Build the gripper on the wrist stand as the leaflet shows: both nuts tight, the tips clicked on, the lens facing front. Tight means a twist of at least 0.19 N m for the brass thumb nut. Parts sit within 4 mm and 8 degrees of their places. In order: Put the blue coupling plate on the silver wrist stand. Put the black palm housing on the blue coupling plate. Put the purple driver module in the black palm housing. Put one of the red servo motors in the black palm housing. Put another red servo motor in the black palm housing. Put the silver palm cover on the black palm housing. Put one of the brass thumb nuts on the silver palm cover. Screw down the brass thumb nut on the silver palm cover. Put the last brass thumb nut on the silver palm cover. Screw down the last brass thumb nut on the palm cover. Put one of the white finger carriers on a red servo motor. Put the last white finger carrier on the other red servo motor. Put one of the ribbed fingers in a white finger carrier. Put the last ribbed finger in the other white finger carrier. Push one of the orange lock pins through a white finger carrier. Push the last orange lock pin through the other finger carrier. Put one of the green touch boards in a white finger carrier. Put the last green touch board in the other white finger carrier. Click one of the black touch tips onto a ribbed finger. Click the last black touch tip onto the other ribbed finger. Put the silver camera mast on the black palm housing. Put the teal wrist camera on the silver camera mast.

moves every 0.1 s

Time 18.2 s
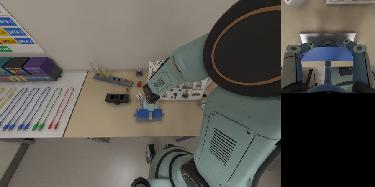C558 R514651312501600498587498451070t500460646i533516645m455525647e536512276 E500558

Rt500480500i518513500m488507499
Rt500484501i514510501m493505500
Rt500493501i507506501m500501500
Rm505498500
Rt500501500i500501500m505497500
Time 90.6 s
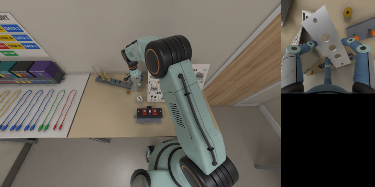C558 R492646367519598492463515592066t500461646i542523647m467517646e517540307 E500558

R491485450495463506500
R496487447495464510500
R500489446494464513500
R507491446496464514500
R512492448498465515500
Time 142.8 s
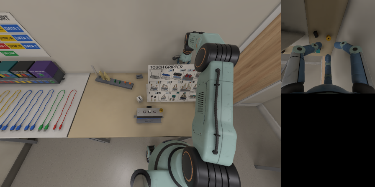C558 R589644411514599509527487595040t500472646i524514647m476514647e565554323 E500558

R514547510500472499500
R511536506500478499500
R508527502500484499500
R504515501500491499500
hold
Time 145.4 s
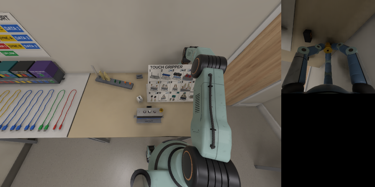C558 R594666413512598513497487599020t500481646i516509647m486508646e569569328 E500558

Rt500507497i490494495m508495496
hold
Ri491495495
Rm507495496
hold
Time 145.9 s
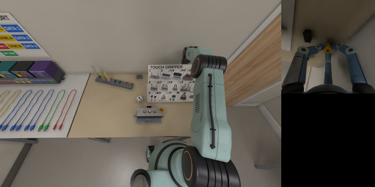C558 R594666413512598513497487599019t500481646i516508646m486508646e569569328 E500558

R500498500
R500495500
R500491500
R500489499
R500486499
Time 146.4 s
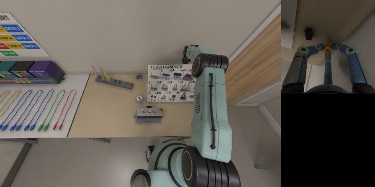C558 R594663413512598513497487599019t500481646i515509646m486508646e569567327 E500558

R500484500
R500490500
R500496500
Rt500509496i489494495m509494495
Rt500510495i488493494m510493494
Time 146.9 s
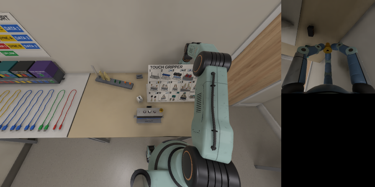C558 R594658413512598513497487599019t500481646i515509646m486508646e569564326 E500558

R499498500i487493494m511492494
R496488498498499498500
R493474496496497496500
R489461495494495494500i488492493
R485452493493493493500
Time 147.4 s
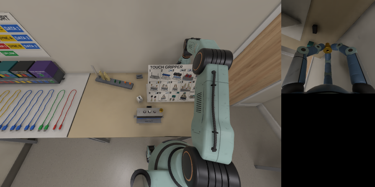C558 R592651412516598510493491599019t500481646i515509646m486508646e566559325 E500558

R482448490494491493500
R480445487495490495500
R479444484496488496500
R477446483496486496500
R475448480497484497500
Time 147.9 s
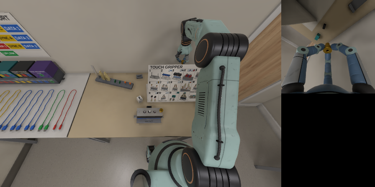C558 R580619404525597506471502596019t500481646i515508646m486507646e557541316 E500558

R472452477497483499500
R471454472498480500500
R470458469498478499500
R468462464498475498500
R466468460498472498500
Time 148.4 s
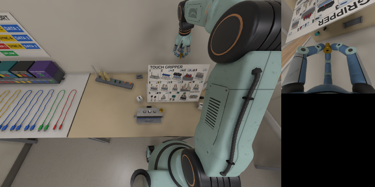C558 R565595389525596513437506577019t500481646i515508646m486507646e551520295 E500558

R465477457498468497500
R464486456497465495500
R464499460496463495500
R465510466495463496500
R465522471494463498500t500511495i489492494m510492494
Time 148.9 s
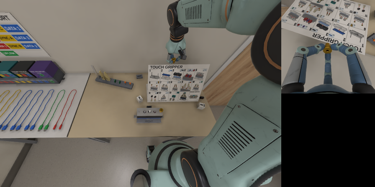C558 R546591368521595523404516523019t500481646i515508646m486507646e547506271 E500558

R464529475493463500500
R463533477493464501500
R462536476493463502500
R462537473492463503500
R463535470492465503500
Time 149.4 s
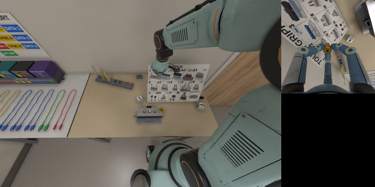C558 R525609353505598520412514454019t500481646i515508646m486507646e545506268 E500558

R465531465493466502500
R468527460493467502500
R469524455493467502500
R472520453493468502500
R473519451493468502500
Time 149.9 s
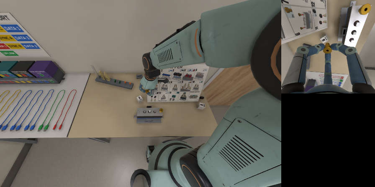C558 R507624331494600507456504410019t500481646i515508646m486507646e541505267 E500558

R474518451493469502500
R477516457493473502500
R480515464494477503500
R487516476496485502500
R493516487498493501500
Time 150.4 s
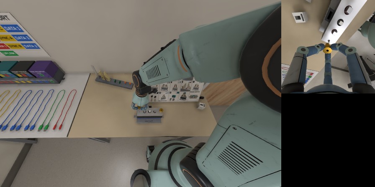C558 R496633309491599494500494400019t500481646i515508646m486507646e537506267 E500558

R497511495499497501500t500509496i492493496m508493496
R499504499499499501500i493494496m507494496
R500500500t500508497i494494497m506495497
hold
R500500501
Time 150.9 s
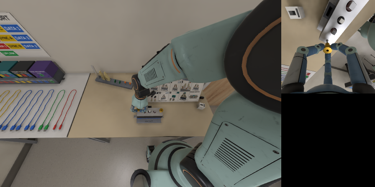C558 R495636308491599493503493400019t500480646i516507646m486507646e536507268 E500558

R500502501
R500504501499500500500
R500503501
R499502501
R499502500i492495496m505494497
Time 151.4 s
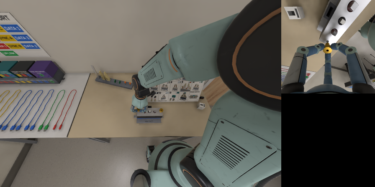C558 R495637308491599492503492400019t500480646i516507646m486507646e535508270 E500558

R500503500
R500504500
R500505500
hold
hold
